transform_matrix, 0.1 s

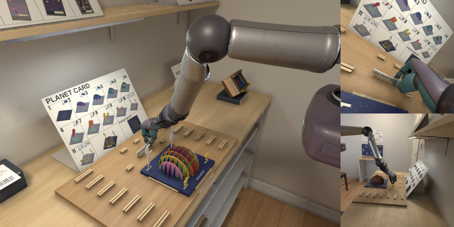R 667 14 52, 10 -1 -99, 99 -11 10, 0, tips 15 39 124, 17 51 125, 6 44 72, -10 40 64, -21 39 58. Base. Camera 151 656 632, 48 -74 -48, -84 -55 1
matrix: 0.113 0.988 0.105 0.667 0.994 -0.113 -0.006 0.014 0.006 0.105 -0.994 0.052; gripper: 0.000; thumb: 0.015 0.039 0.124; index: 0.017 0.051 0.125; middle: 0.006 0.044 0.072; ring: -0.010 0.040 0.064; little: -0.021 0.039 0.058
base: 0.000 0.000 0.000

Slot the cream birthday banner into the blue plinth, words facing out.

matrix: 0.113 0.988 0.105 0.665 0.994 -0.113 -0.006 0.014 0.006 0.105 -0.994 0.068; thumb: 0.016 0.047 0.122; index: 0.017 0.045 0.123; middle: 0.006 0.044 0.069; ring: -0.010 0.040 0.061; little: -0.021 0.039 0.056
